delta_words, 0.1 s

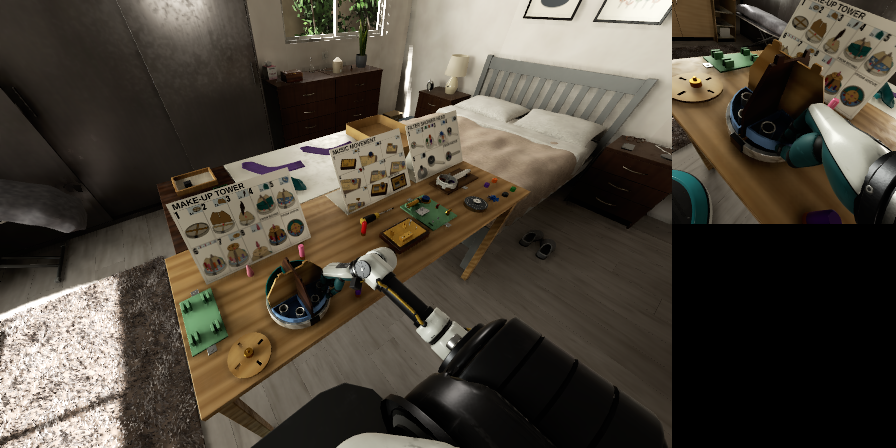R -29 683 405, -28 93 -23, -83 -12 54, 0, tips 16 42 124, 17 53 125, 7 45 63, -10 43 56, -22 41 51. Base. Head -34 43. Camera 741, 0 68 73, 100 0 0

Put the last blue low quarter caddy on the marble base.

R down 2 tipaway 0t511533482i507467480m500499500r500500500l500500500 B500500500
